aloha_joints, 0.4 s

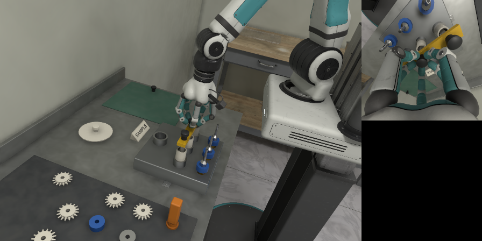R joints -28 8 139 -3 32 36, 370 160 177, 3 -1 -100, 99 -10 3, 28, tips 0 -21 144, 20 -6 146, 13 18 146, -13 18 146, -20 -6 145. Torso joints 734. Base. Camera 274 879 638, 15 -82 -54, -95 -27 15
[-0.491, 0.139, 2.422, -0.045, 0.557, 0.631, 0.17, 0.000, -0.021, 0.144, 0.020, -0.006, 0.146, 0.013, 0.018, 0.146, -0.013, 0.018, 0.146, -0.020, -0.006, 0.145, 0.734, 0.000, 0.000, 0.000]

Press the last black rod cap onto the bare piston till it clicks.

[-0.488, 0.111, 2.421, -0.042, 0.586, 0.625, 0.24, 0.000, -0.026, 0.147, 0.026, -0.008, 0.147, 0.016, 0.022, 0.147, -0.016, 0.022, 0.147, -0.026, -0.008, 0.147, 0.734, 0.000, 0.000, 0.000]
